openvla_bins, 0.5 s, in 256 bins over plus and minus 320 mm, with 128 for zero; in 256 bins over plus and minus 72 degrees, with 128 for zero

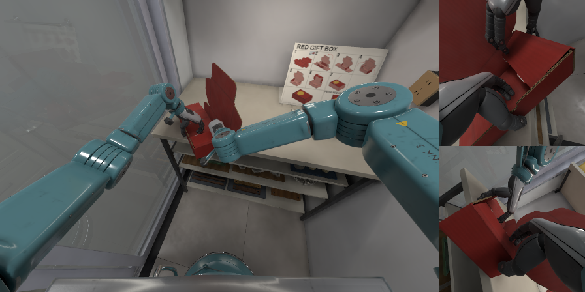R 4 -38 601, 18 24 95, -37 -88 30, 53, tips 15 15 124, 21 83 126, 4 83 125. L -128 -59 673, -19 65 74, -90 19 -39, 52, tips 16 -14 124, 21 -82 125, 5 -79 125. Base. Head 0 50. Camera 1304, 0 -64 -77

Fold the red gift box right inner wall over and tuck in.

125 130 128 123 143 121 86 128 129 128 128 127 128 128 127 128 128 128 128 128 128 128 134 128 128 128 128 128 128 128 128 128 128 128 128 128 128
